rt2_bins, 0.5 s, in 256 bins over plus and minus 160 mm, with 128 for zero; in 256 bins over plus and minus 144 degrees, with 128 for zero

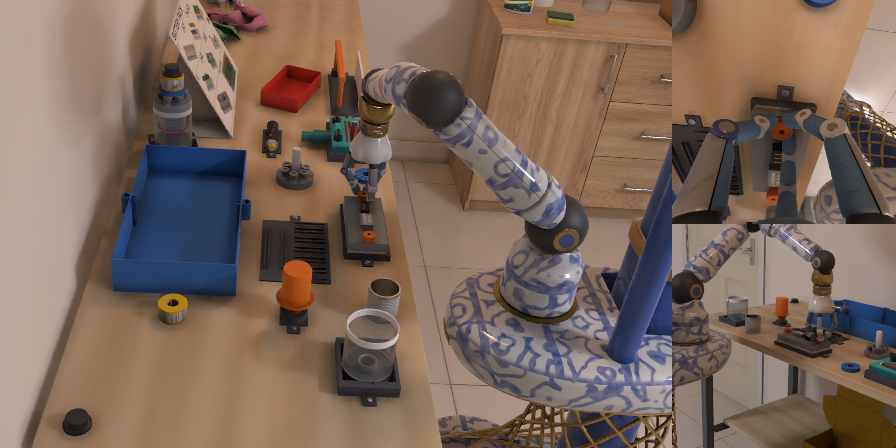R 373 -310 57, 1 -1 -100, -92 39 -1, 16, tips 0 -16 145, 12 0 143, -13 16 146. Base. Camera 573 1214 994, -8 -83 -56, -100 3 9

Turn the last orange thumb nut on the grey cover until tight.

0 128 128 128 128 128 128 252 128 128 128 128 130 129 128 127 127 128 128 128
